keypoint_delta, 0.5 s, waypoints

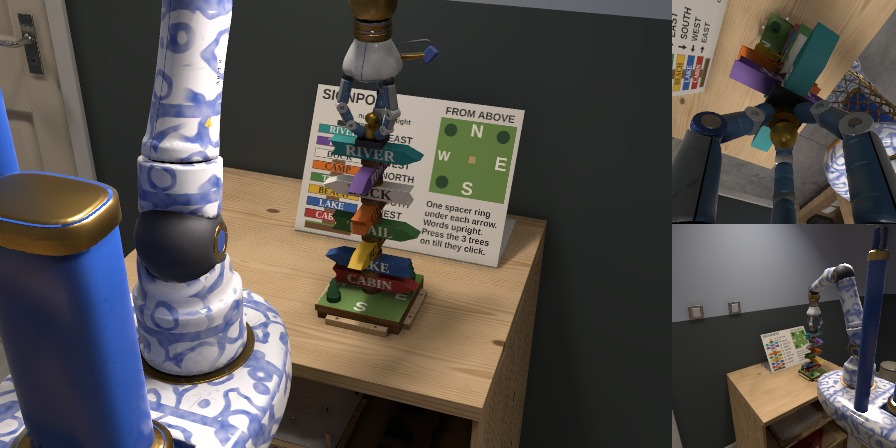R 48 562 1254, 0 100 0, -39 0 -92, 21, tips 0 -18 146, 16 10 146, -16 9 146. Base. Camera 1666, -1 51 86, 100 2 0

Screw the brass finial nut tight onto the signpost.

R500500500505500511496500489t500494500i505503500m495503500 B500500500
